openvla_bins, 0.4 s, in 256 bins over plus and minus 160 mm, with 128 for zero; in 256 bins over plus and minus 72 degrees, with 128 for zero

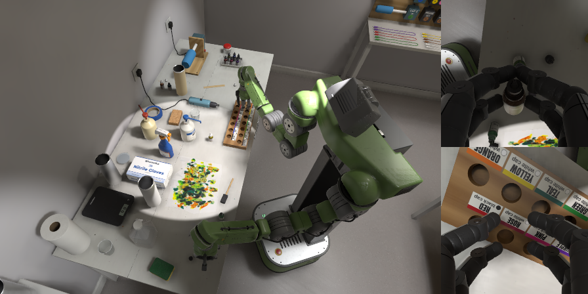R 139 -255 1697, -1 58 82, 28 78 -55, 28, tips 18 -22 146, 18 22 147, -18 22 147, -18 -22 147. L -58 440 1129, -1 58 82, -100 -5 2, 0, tips 18 8 146, 18 -5 146, -18 -19 146, -18 18 146. Base. Camera 1328, 1 -58 -82

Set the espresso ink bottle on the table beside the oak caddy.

128 128 128 128 128 128 57 128 128 128 128 128 128 128 128 128 128 128 128 128 128 128 128 128 128 0 128 128 128 128 128 128 128 128 128 128 128 128 136 123 128
